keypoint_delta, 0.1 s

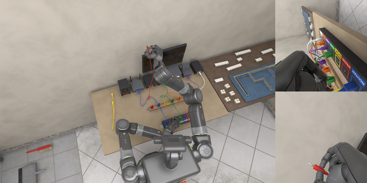R 28 837 750, -73 19 66, 67 0 74, 1, tips 19 34 106, 19 55 108, 7 45 64, -10 42 57, -22 41 52. L 219 1366 494, -16 55 82, -98 -2 -18, 0, tips 13 -38 123, 19 -48 125, 6 -44 68, -10 -41 61, -21 -40 55. Base. Camera 1461, -3 88 48, 100 4 0

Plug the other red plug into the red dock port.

R501508500502500503496500496t501503499i501497498m500500501r500500500l500500500 L500511499500501501500501501t501497499i500497500m500500500r500500500l500500500 B500500500
